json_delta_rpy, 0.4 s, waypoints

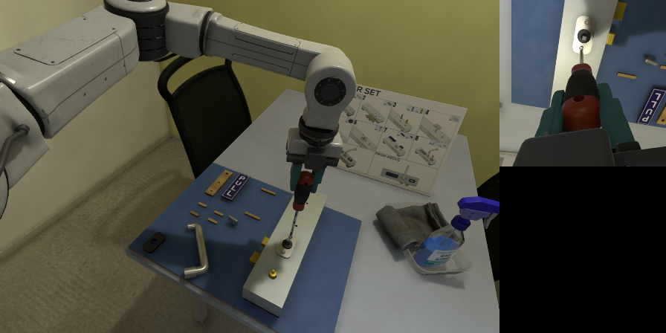R 574 -425 1017, 0 0 -100, 13 99 0, 32. Base. Camera 165 -265 1415, 76 -8 -65, -5 -100 6

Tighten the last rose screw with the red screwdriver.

{"arm": {"position": {"x": -1.8, "y": 3.7, "z": 0.6}, "rotation": {"roll": 0.3, "pitch": 0.3, "yaw": 56.0}, "grip": 0.24}}
